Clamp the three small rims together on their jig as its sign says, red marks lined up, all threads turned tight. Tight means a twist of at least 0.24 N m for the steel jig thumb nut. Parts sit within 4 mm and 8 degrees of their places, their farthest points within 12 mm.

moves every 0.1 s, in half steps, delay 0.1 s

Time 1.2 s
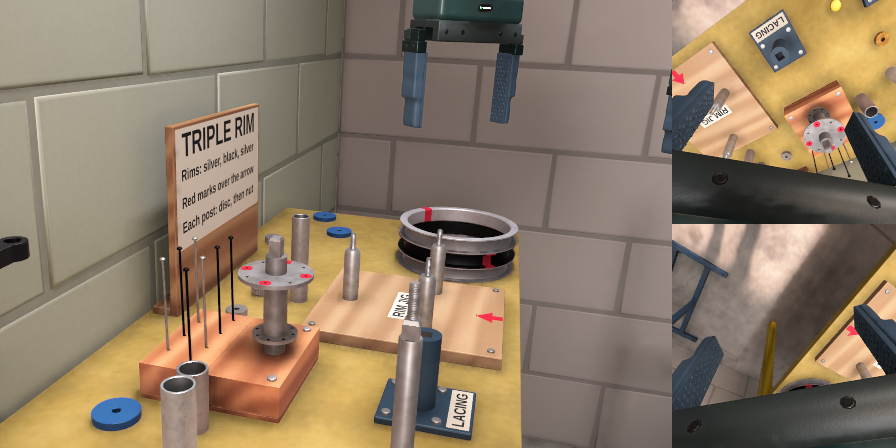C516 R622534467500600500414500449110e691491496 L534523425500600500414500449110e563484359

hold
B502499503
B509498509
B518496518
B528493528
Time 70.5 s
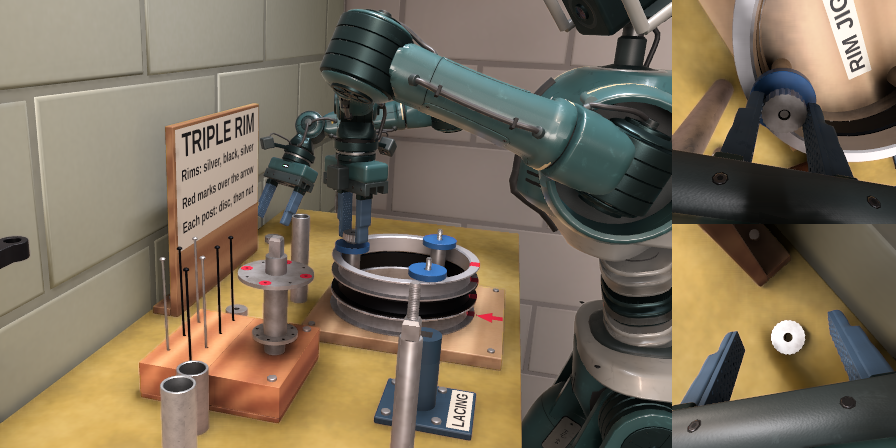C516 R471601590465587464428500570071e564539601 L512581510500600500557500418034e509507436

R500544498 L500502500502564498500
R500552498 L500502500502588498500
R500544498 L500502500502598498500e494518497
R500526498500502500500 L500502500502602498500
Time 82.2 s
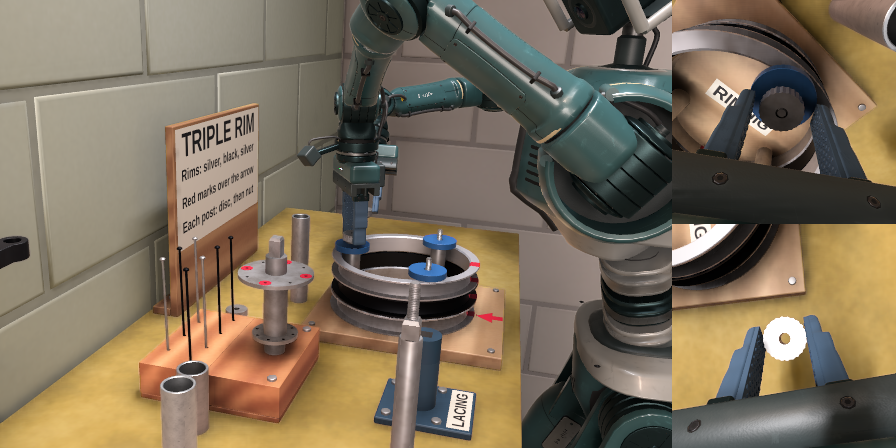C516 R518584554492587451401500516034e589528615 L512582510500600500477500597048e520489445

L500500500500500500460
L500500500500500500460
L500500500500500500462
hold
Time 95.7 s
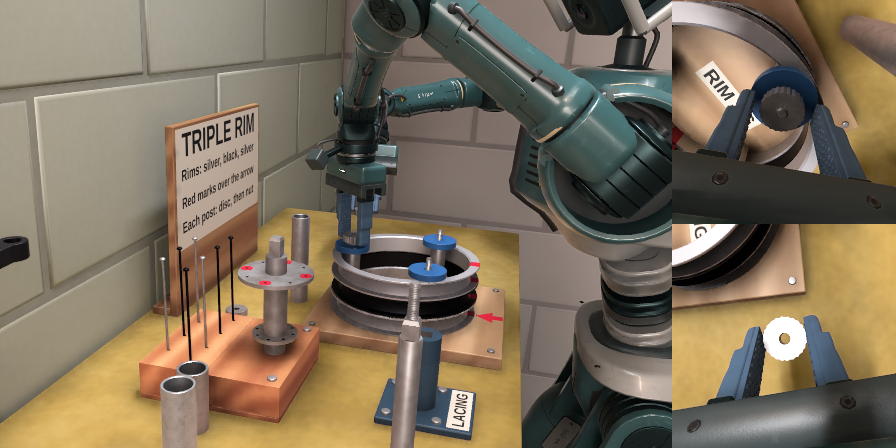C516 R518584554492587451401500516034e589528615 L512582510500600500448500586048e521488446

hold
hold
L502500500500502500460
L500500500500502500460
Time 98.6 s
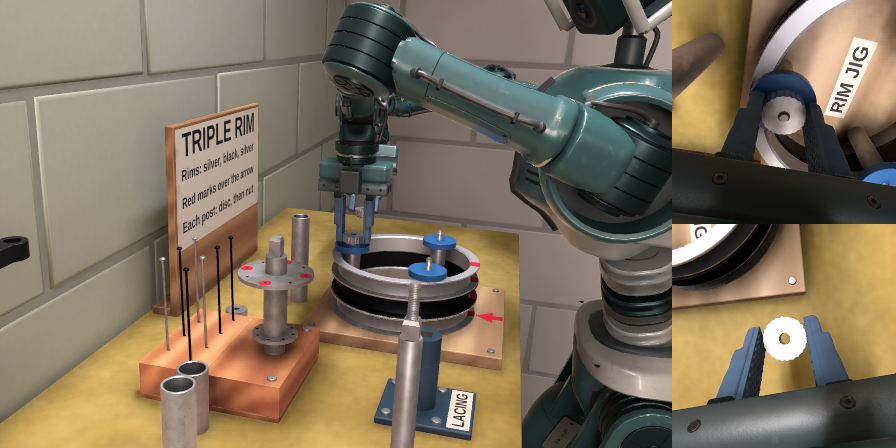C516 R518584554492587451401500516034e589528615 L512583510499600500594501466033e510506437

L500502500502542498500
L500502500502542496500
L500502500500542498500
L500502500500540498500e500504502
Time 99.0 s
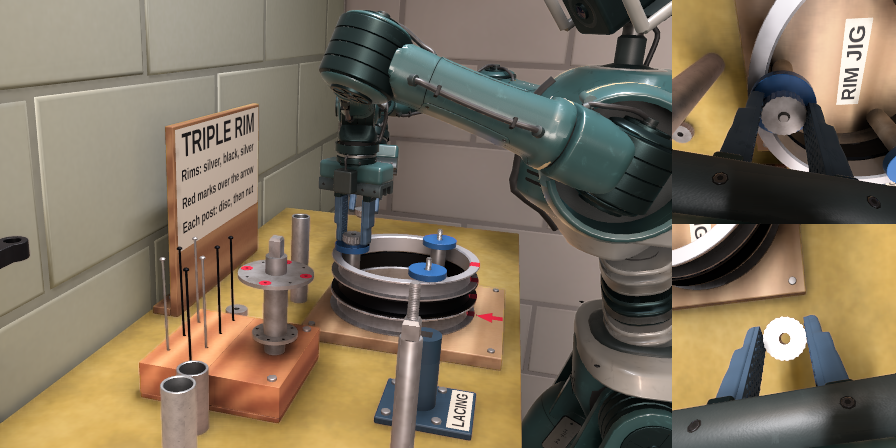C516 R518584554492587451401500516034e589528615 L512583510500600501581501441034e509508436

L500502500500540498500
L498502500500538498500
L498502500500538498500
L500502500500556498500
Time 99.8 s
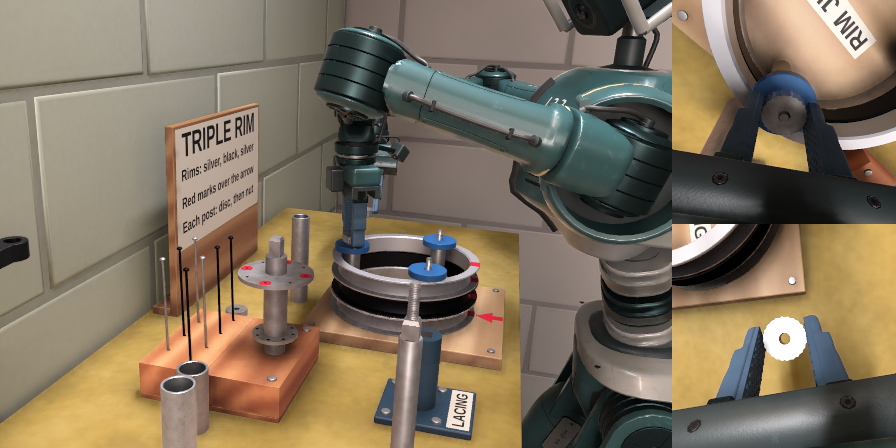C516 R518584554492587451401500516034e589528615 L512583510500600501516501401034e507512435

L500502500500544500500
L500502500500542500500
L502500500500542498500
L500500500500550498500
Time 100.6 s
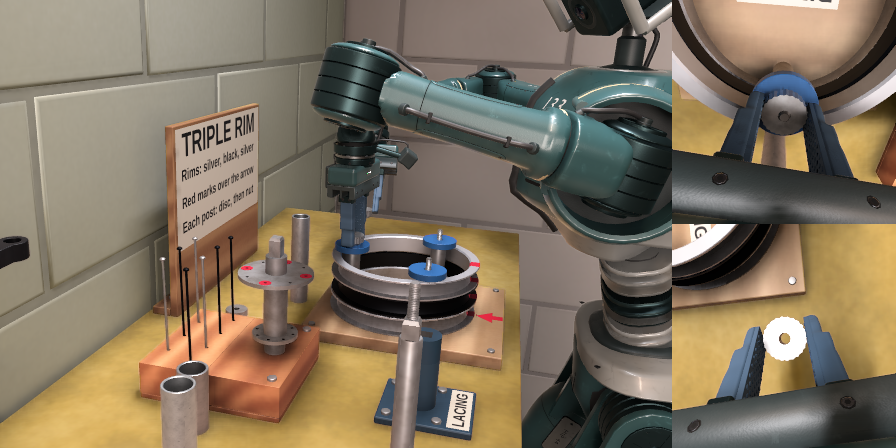C516 R518584554492587451401500516034e589529615 L512583510500600500448500415034e507515435

L500500500500524500500
L500500500500516500500
L500500500500512500500
L500500500500512500500
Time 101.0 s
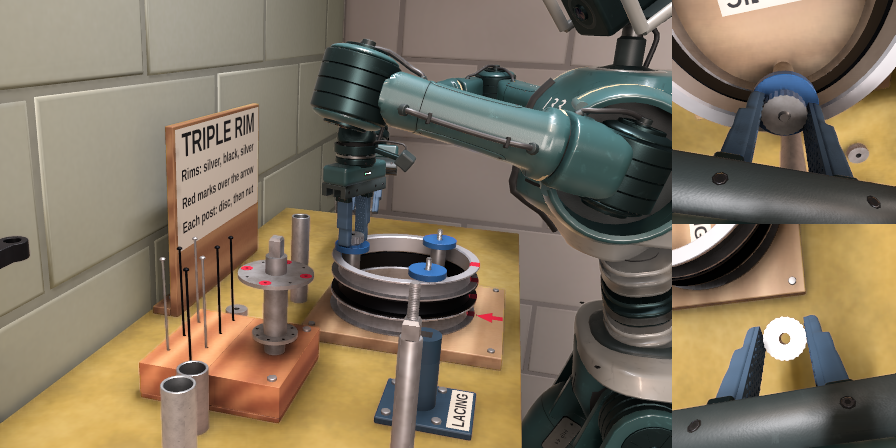C516 R518584554492587451401500516034e589529615 L512583510500600500436500424034e507515435

L500500500500512500500
L500500500500510500500
hold
hold
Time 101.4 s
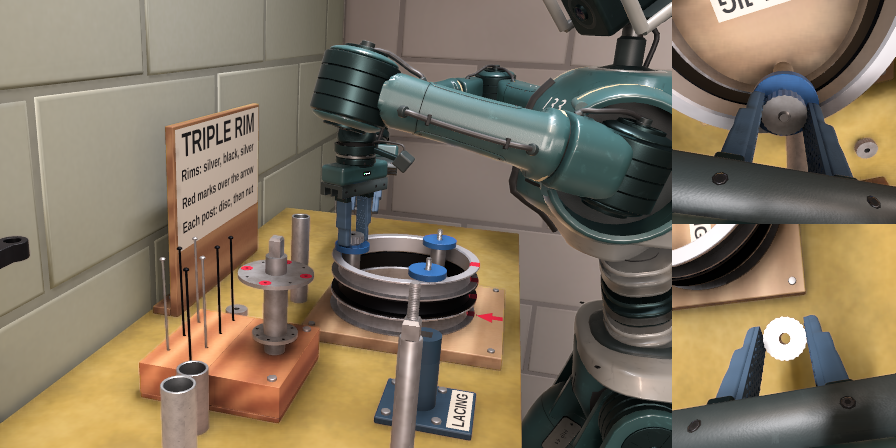C516 R518584554492587451401500516034e589529615 L512583510500600500430500429033e507516435

L500500500500512498500
L500500500500520498500
L500500500500516500500
hold
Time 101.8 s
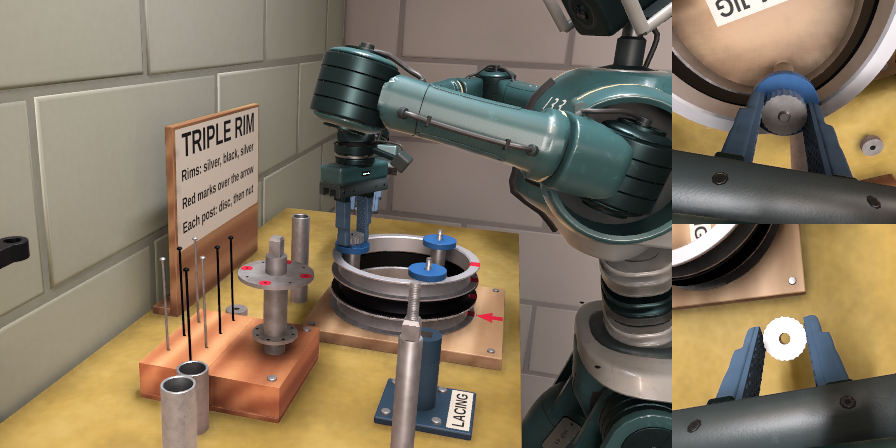C516 R518584554492587451401500516034e589529615 L512583510500600500425500434033e506516435

hold
L500500500500506500524
hold
hold
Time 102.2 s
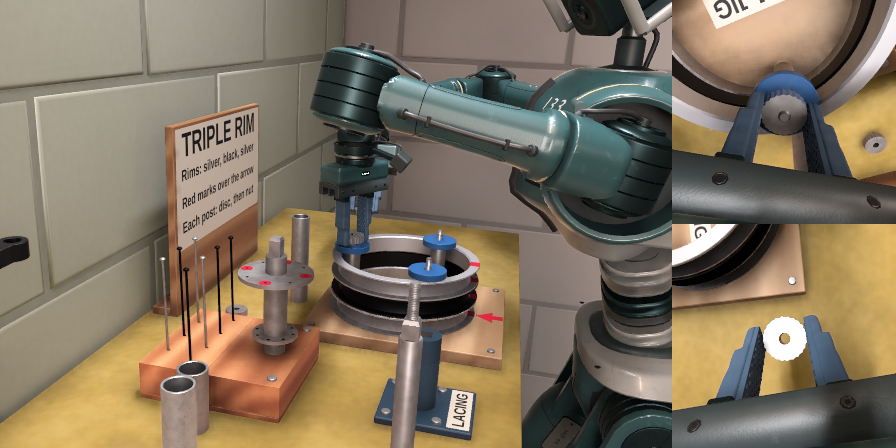C516 R518584554492587451401500516034e589529615 L512583510500600500424500435034e506516435

hold
hold
hold
hold
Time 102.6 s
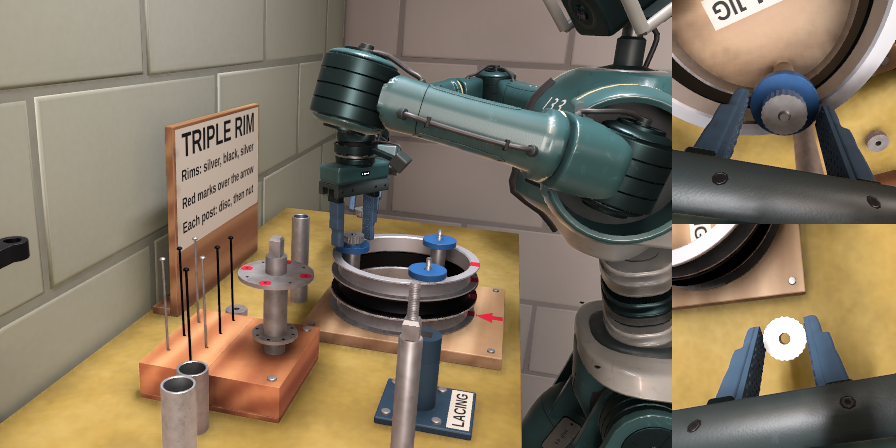C516 R518584554492587451401500516034e589529615 L512583510500600500423500436057e506516435

hold
L500484500
L498454500
R512494487500490500500 L482430496500496500500
R531488464500472500500 L461424489500492498500
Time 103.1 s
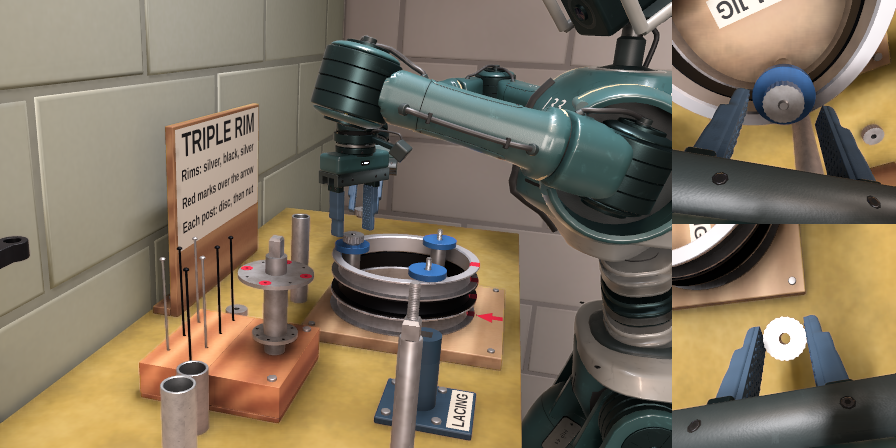C516 R518584554492587451401500515034e589529615 L511577510500600500423500436057e507514435

R550480438500456500500 L434438482500490498500
R564476423500446500500 L412462475498486498500e504486486
R571472416500442500500 L403486472496482498500
R573472416500440500500e452482478 L401504471498482498500
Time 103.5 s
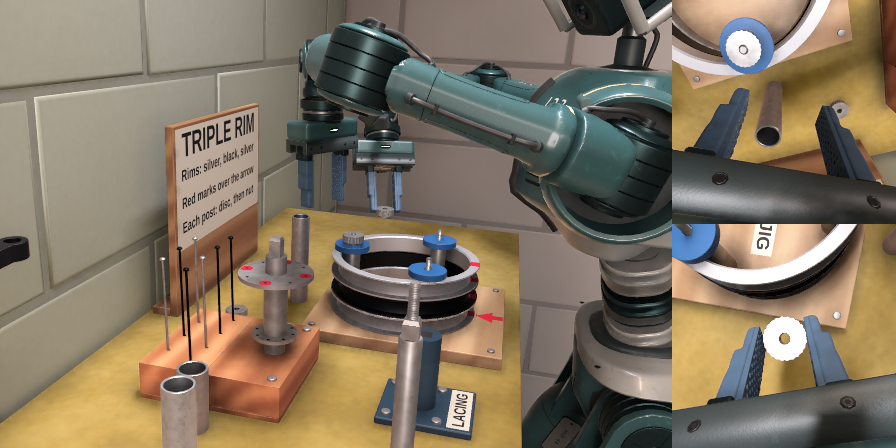C516 R529580540508587451402499482034e586527614 L496565506501600499429500429057e508510431

R568476422500444498500e447482473 L403524472498484498500
R559478431500450498500e447486471 L407538472498484498500
R540484453498466500500e463490477 L418558478498486500500
R519492478498484500500 L434576482498488500500
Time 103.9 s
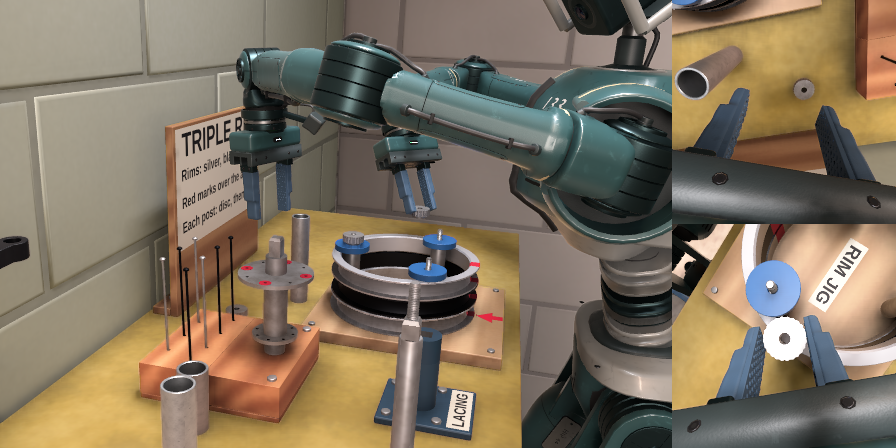C516 R544574524528587459417500445034e574523608 L474572499504600498439501421057e506516433

L451592488498492500500
L469602492498494500500
L484598496
L494586497
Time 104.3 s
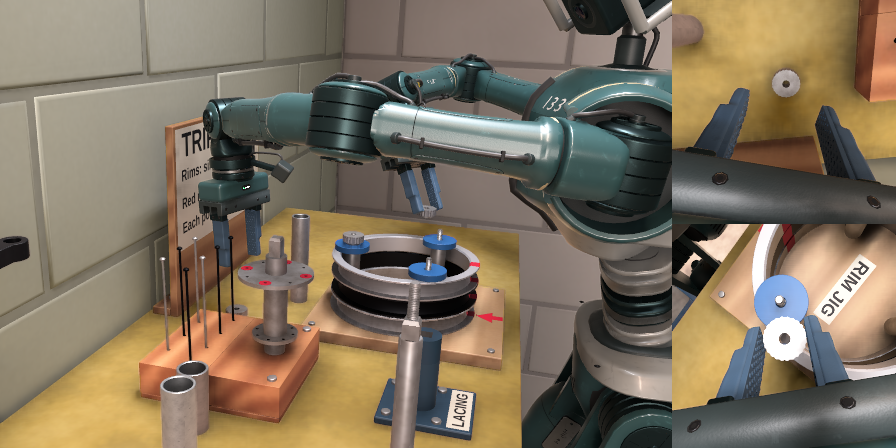C516 R544574523528586459418500443034e573523607 L466593497505600497443500418057e505528437

L500560500
L500528500
L500506500
hold
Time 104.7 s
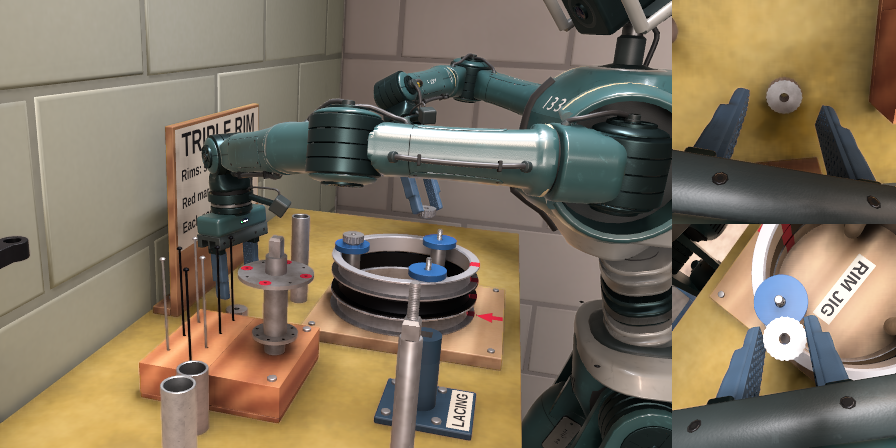C516 R544574523528587459418500443034e573523607 L466601497505600497443500418057e505532437

hold
R515502480
R529504461
R529510461
R519514474
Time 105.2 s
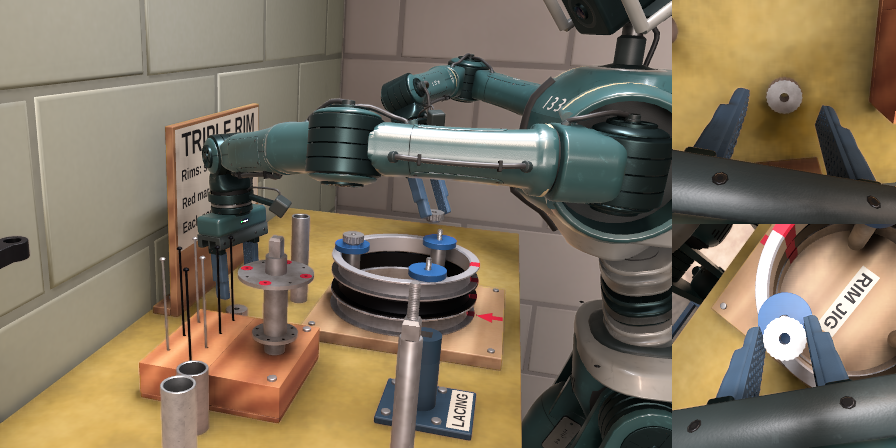C516 R549575517528587459418500443034e571523606 L466600497505600497443500418057e505532437

R510512487
hold
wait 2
R500502500
R500506500
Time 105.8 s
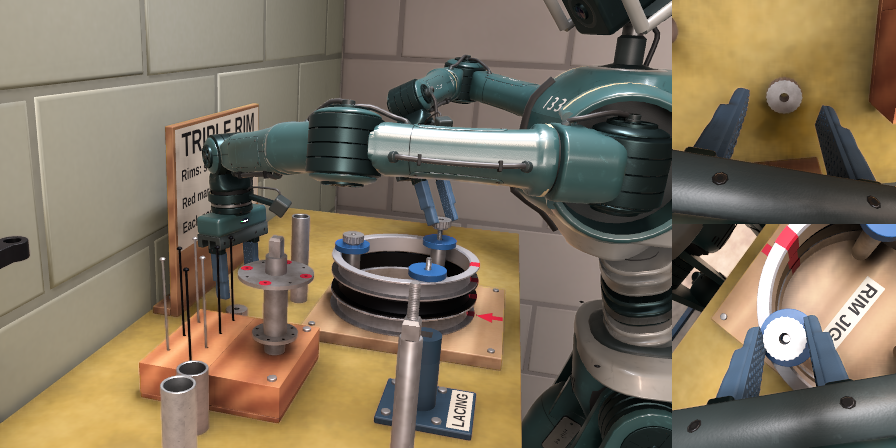C516 R550577516528586459418500443034e570524605 L466600497505600497443500418057e505532437

R500510500
R500512500
R500512500
R500512500
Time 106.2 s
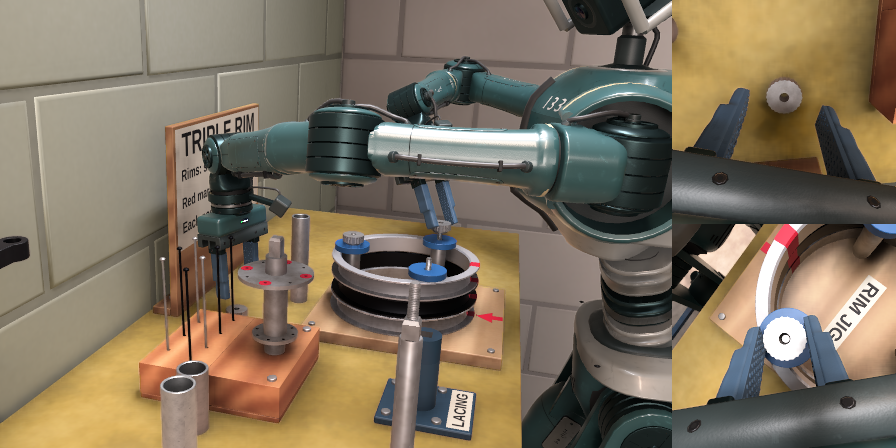C516 R550578516528586458418500443034e570525605 L466600497505600497443500418057e505532437

R500512500
R500510500
R500508500
hold
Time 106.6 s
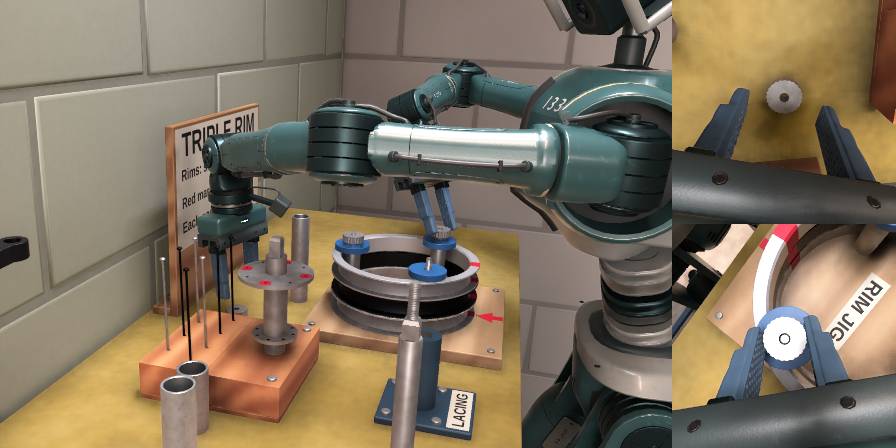C516 R550581516528586458418500443034e569526605 L466600498505600497443500418057e505532437

hold
R500500500
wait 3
R500502500500500500514 L498520500
R500504500 L498542500
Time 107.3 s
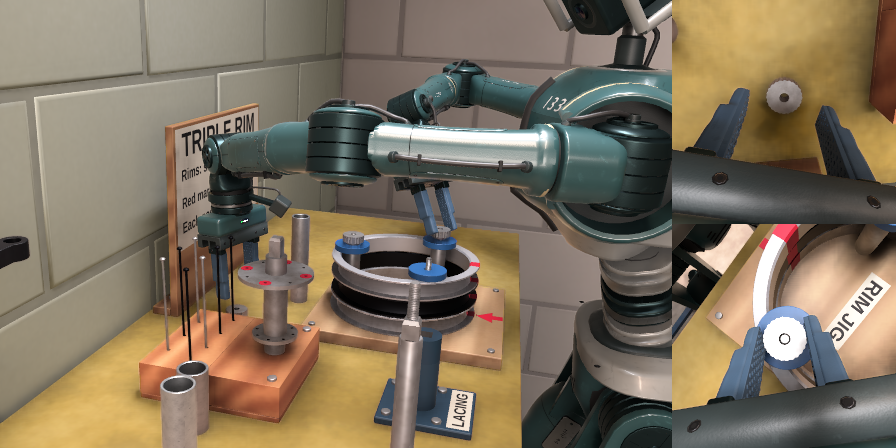C516 R550581516528586458418500443036e569526605 L466602497505600497443500418057e505533437

L498552500500500502500
R500502500502496500500 L498544500
R502500500507474507500 L498526500
R500500502514450514500
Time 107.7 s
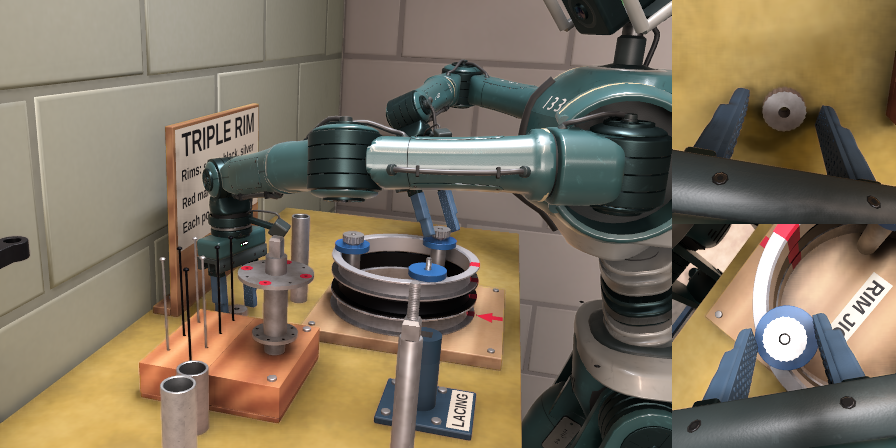C516 R550582516530588463422500437047e567526604 L465611498504600497443500418057e505538439

R500500502518432520500
R500502502517422524500e448472447
R500502504515418526500
R500504504512418530500
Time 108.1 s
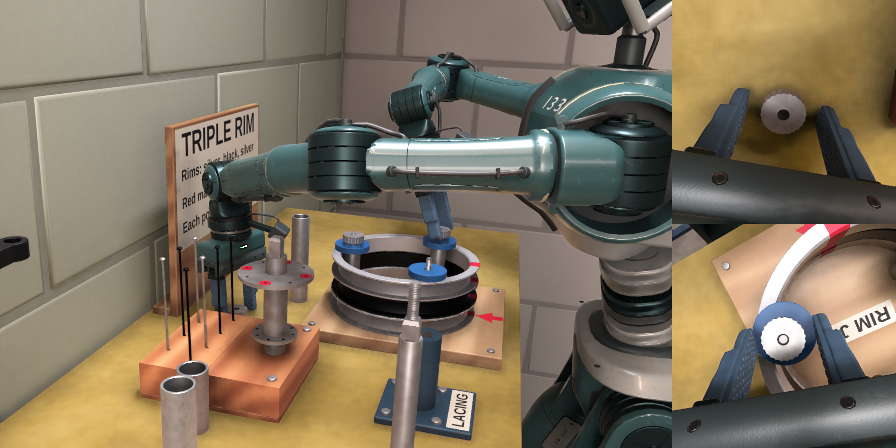C516 R550582517527596490466500406048e557521594 L465611497504600497443500418057e505537439

R498504504506418531500
R496502501500418530500e492486487
R496502501497418528500
R496502500495420526500
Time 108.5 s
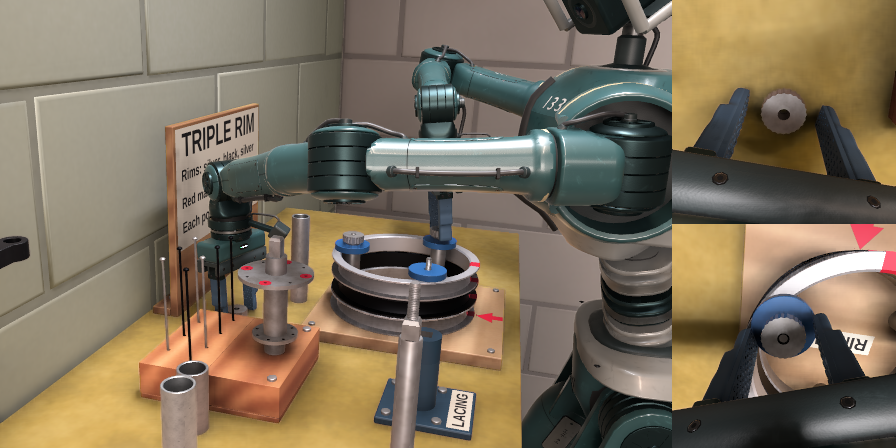C516 R549582517509600502519500402048e555519591 L465611498504600497443500418057e505537439

R498502500494426515500
R500500500498438504500
R500500500500464500500
hold
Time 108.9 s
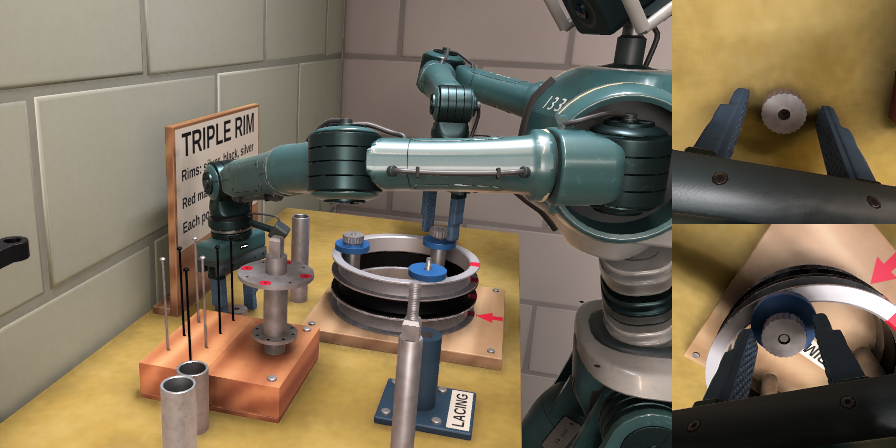C516 R549583517500600500563500423047e555520592 L465611498504600497443500418057e505537439

R500500500500498500500
hold
hold
R500500500500500500460 L500500500500500500460
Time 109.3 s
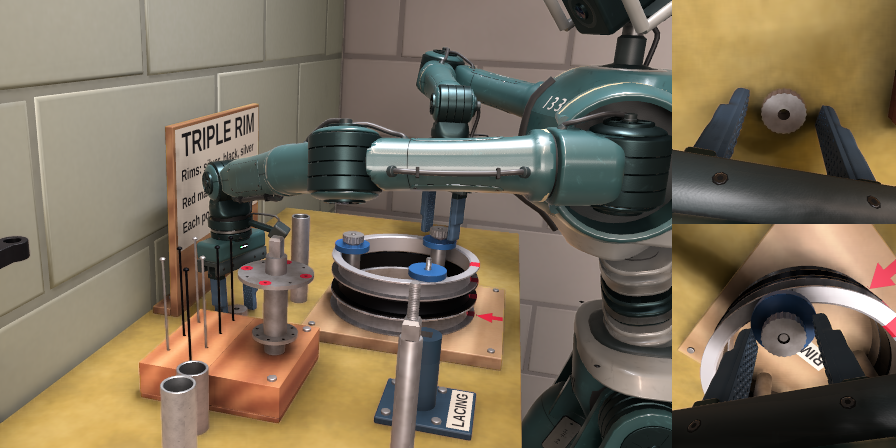C516 R549583517499600500565500424047e555520592 L465611498504600497443500418057e505537438

R500500500500500500460 L500500500500500500460
R500500500500500500460 L500500500500500500460
R500500500500502500466 L500500500500500500460
L500500500500500500463
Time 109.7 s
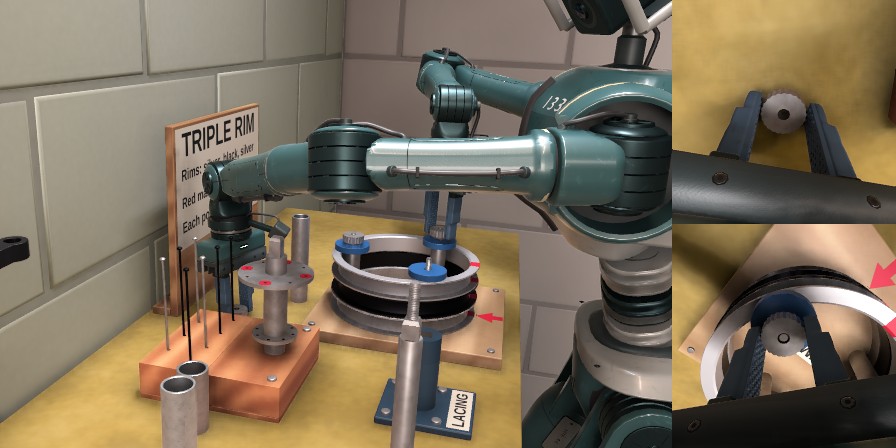C516 R549583517499600500565500424033e555520592 L465611498504600497443500418034e505537438

hold
R500500500500504500500
R500500500500532500500e500490496
R500500500500564500500
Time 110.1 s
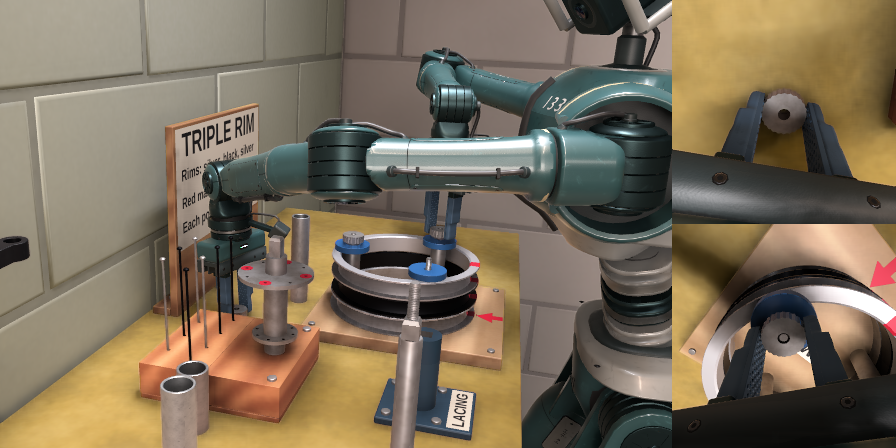C516 R549583517499600500562500422033e555520592 L465611498504600497443500418033e505537438

R500500500500588500500
R500500500498600500500
R500500500498604500500e504486500
R500500498498606500500
